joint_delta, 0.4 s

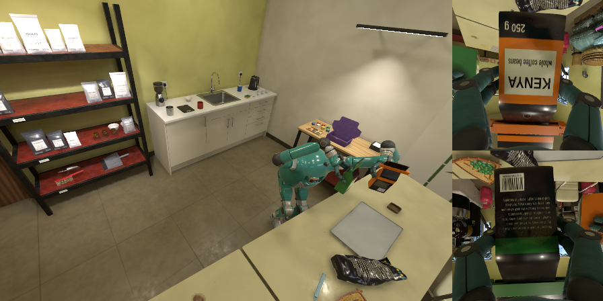R joints 156 76 -64 93 -79 79 120, 535 -125 511, 71 46 -53, -54 84 1, 76, tips 0 -49 145, 12 45 147, -12 45 147. L joints 152 78 -60 99 -83 76 124, 530 116 503, 74 -47 -48, 53 85 0, 77, tips 0 50 145, 12 -45 147, -12 -45 146. Torso joints 340. Base. Camera 1251 -958 1227, -80 13 -59, 10 99 8

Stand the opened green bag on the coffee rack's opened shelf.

R502497499499499502502485t500514499i500489499m500489499 L499504501502501499499485t500488500i500509500m500510500 B470474394
